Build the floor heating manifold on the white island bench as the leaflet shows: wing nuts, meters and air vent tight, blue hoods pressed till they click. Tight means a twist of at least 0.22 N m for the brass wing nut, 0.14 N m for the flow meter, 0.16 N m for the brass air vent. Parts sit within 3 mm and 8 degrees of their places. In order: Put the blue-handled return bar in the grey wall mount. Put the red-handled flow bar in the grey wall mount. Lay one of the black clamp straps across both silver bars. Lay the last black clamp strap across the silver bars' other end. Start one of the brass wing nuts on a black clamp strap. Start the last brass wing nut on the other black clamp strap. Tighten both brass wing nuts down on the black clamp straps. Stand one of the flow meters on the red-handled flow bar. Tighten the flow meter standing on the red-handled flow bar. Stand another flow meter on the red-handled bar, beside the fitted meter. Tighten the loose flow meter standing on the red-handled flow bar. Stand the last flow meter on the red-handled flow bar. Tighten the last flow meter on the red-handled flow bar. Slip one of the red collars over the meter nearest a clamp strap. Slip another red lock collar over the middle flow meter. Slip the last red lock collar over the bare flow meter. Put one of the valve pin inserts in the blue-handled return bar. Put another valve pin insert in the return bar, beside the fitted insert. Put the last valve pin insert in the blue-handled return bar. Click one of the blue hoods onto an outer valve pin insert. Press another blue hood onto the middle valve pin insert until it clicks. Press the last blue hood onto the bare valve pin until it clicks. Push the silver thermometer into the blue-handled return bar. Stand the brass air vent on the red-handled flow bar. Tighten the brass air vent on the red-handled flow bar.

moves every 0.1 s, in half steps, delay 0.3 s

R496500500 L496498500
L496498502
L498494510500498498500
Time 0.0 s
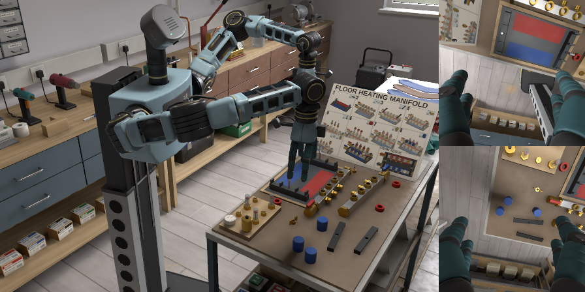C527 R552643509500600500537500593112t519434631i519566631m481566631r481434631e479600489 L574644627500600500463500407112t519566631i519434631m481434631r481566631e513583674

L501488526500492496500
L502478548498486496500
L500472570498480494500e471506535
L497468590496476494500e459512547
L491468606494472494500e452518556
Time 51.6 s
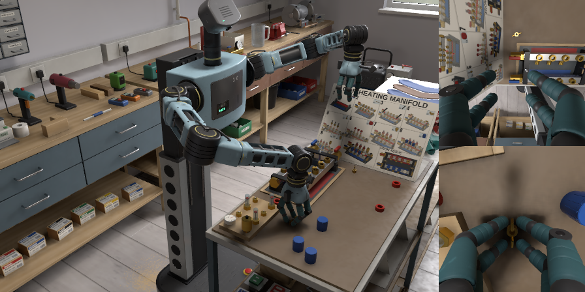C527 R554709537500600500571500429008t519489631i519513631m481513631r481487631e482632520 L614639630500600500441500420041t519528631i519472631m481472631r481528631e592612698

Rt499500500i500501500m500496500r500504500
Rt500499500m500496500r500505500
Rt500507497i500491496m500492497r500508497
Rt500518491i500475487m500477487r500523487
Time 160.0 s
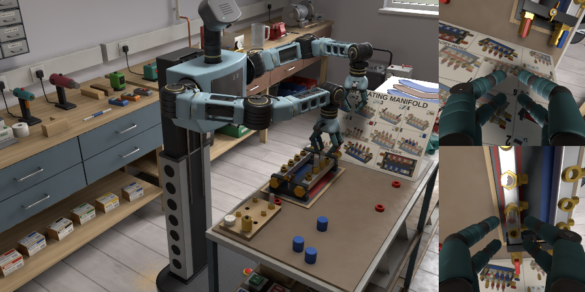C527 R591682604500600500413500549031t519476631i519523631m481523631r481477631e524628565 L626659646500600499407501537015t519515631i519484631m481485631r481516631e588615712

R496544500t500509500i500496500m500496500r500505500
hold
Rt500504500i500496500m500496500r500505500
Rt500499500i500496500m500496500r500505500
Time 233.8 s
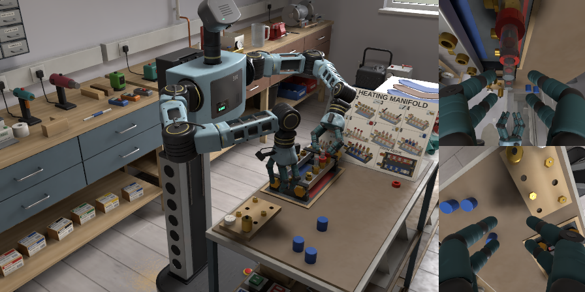C527 R543673533500600500460500592037t519473631i519527631m481526631r481474631e468627516 L592675598466579449585503448041t519529631i519472631m481471631r481529631e593627701

L647532477528406495500
L647546477522402491500
L645556477516402489500
L645564477510402486500
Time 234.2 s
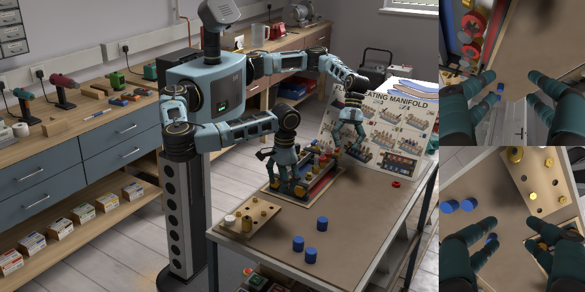C527 R543673533500600500460500592037t519473631i519527631m481526631r481474631e468627516 L614675594488588455599509491041t519529631i519471631m481471631r481529631e595622692

L643572479503402484500
L637574480497408482500
L625574482491414482500
L602562485489430484500
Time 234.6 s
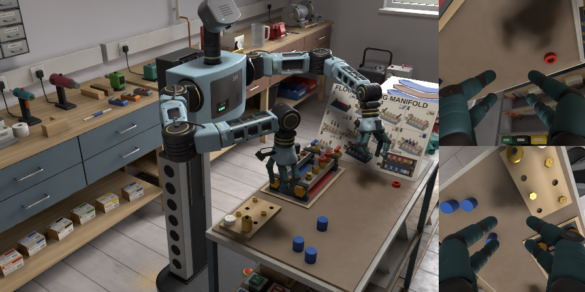C527 R543673533500600500460500592037t519473631i519527631m481526631r481474631e468627516 L638685590515591462590503543041t519529631i519471631m481471631r481529631e597623680

L576550490490448486500
L546532495494468490500
hold
hold
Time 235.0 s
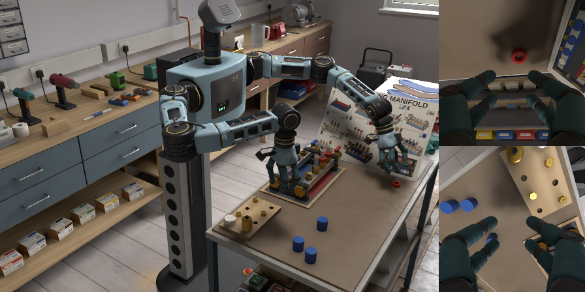C527 R543673533500600500460500592037t519473631i519527631m481526631r481474631e468627516 L656695588535588469566500576041t519529631i519471631m481471631r481529631e596628668

hold
L498500502
hold
L498512502498500498500
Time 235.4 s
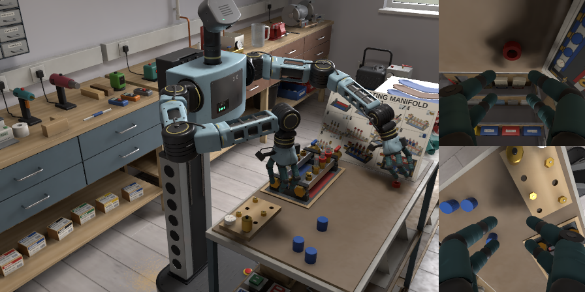C527 R543673533500600500460500592037t519473631i519527631m481526631r481474631e468627516 L659697587540587470560500580041t519529631i519471631m481471631r481529631e595629665

L496534504
L496552504498498498500
L496560504
L496550502
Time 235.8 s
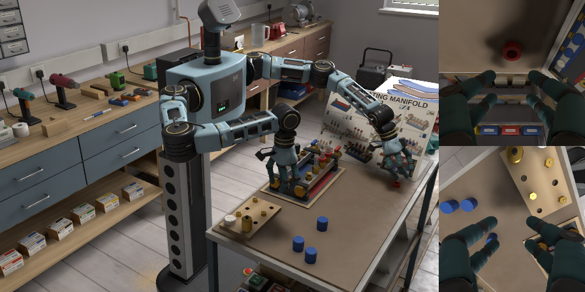C527 R543673533500600500460500592037t519473631i519527631m481526631r481474631e468627516 L659699587540586470560500580041t519529631i519471631m481471631r481529631e595630665

L496534504
L496516502
hold
L498502502
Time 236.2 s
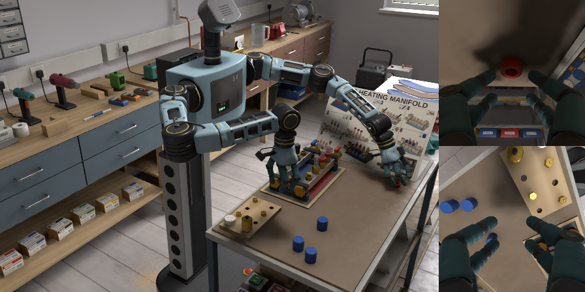C527 R543673533500600500460500592037t519473631i519527631m481526631r481474631e468627516 L659707587541586470559500580041t519529631i519471631m481471631r481529631e594635664

L498500502
Lt500489500i500511500m500512500r500488500
Lt500497500i500506499m500506499r500494499
Lt500487496i500520494m500520494r500480494
Lt500476491i500533485m500533484r500466484
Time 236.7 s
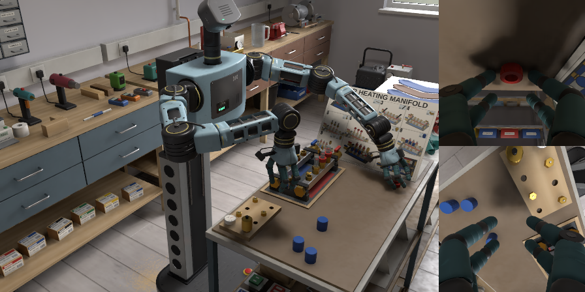C527 R543673533500600500460500592037t519473631i519527631m481526631r481474631e468627516 L659708588541586470559500581041t519528631i519471631m481471631r481529631e594635663

Lt500471487i500539478m500539477r500461477
Lt500479492i500529486m500522489r500479489
Lt500485495i500522491m500509497r500492497
Lt500486496i500521492m500507498r500493498
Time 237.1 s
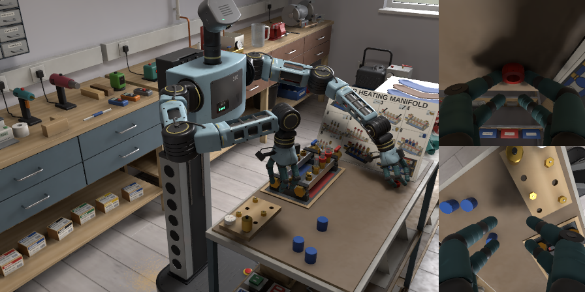C527 R543673533500600500460500592037t519473631i519527631m481526631r481474631e468627516 L659708588541586470559500581021t519520629i519483629m481494625r481506625e594635663

Li500522491
hold
hold
L484480503506516502500t500488496i500519492m500505497r500495497
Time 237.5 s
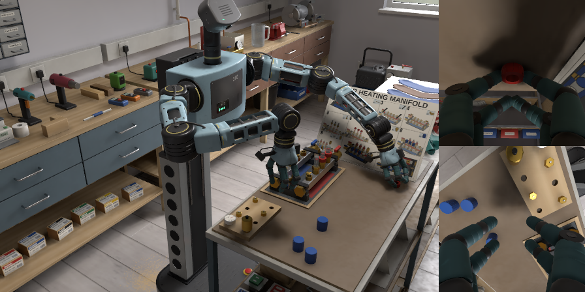C527 R543673533500600500460500592037t519473631i519527631m481526631r481474631e468627516 L659708588541586470559500581021t519519630i519482630m481494626r481506626e594635663

L468460503514536506500t500489497i500518493m500504498r500496498e504472514
L442440502522562509500
L420434503526584511500t500487496i500521492m500507497r500493497
L400432501524602513500t500485494i500523490m500510495r500491495
